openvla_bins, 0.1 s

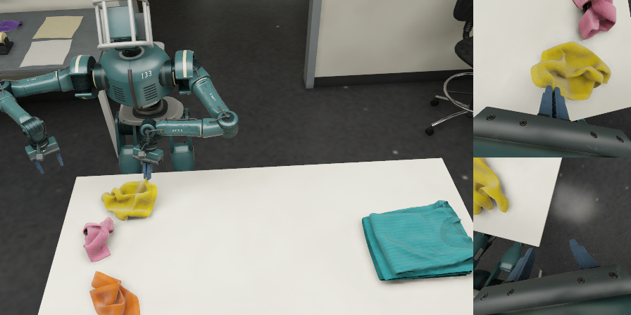R -735 35 1845, 4 70 72, -86 40 -33, 68. L -356 74 1856, -11 90 43, -93 -24 27, 3. Base. Camera 2281, -4 -70 -71

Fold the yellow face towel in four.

128 128 128 128 128 128 157 128 124 124 127 130 129 2 128 128 128
